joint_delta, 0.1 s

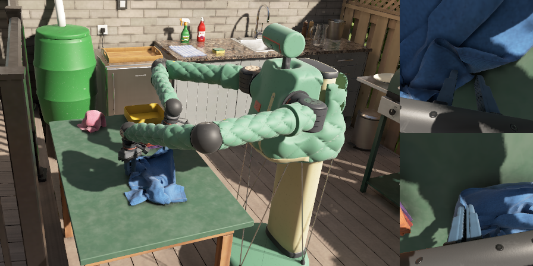R joints 85 52 -93 133 -106 85 -98, 585 -160 896, 14 1 -99, 0 100 1, 3. L joints 93 13 -110 89 -86 71 15, 776 -118 819, 0 0 -100, 86 50 0, 30. Torso joints 625. Base. Camera 1232 1521 1856, -40 -81 -44, -91 41 7

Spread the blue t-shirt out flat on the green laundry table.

R500500500500500500500503 L500500500502500500502494 B500500500
